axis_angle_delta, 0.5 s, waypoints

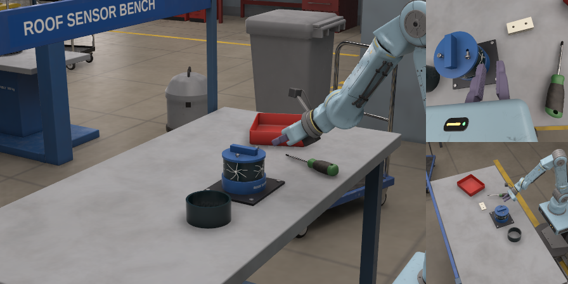R 542 -94 117, 85 -1 -53, -2 -100 -1, 20. Camera -229 1456 681, 51 -80 -31, -85 -53 -1

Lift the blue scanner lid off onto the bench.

position: 2.5 4.5 1.6; rotation: -0.09 -0.50 0.86 7.3
